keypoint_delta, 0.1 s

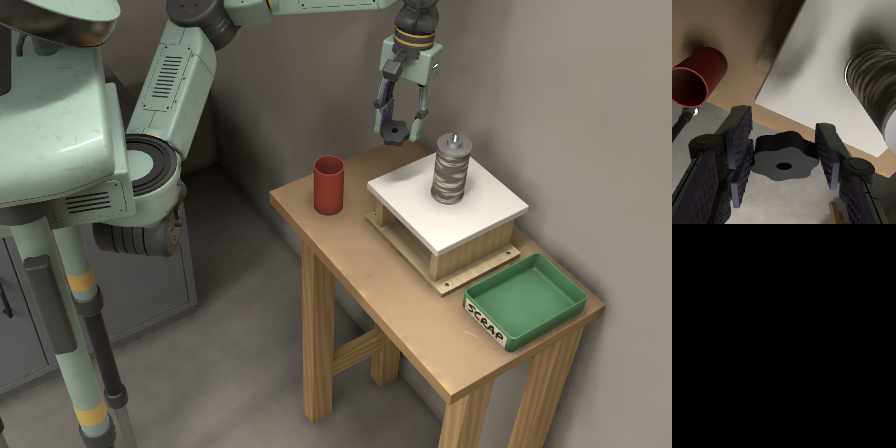R 124 887 1147, -9 98 -15, 87 0 -49, 45. Base. Camera 1897, 1 70 71, 100 -2 0

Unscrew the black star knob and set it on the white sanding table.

R499541513505495456498495490 B500500500
